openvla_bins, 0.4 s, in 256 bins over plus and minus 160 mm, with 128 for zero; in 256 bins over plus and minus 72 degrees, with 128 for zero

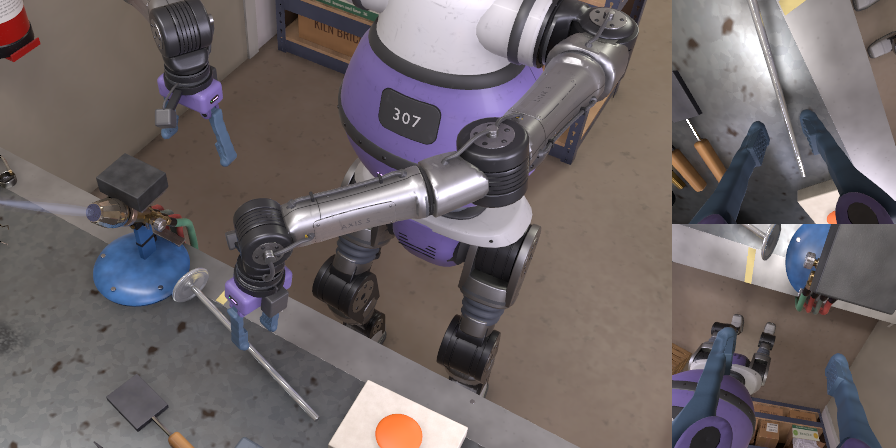R -213 -126 1283, -1 67 74, -85 -40 35, 100. L -119 154 1216, -12 68 73, 72 -44 53, 37. Camera 1081, 1 -67 -74

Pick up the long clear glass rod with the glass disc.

128 128 128 128 128 128 255 125 151 153 128 128 128 95
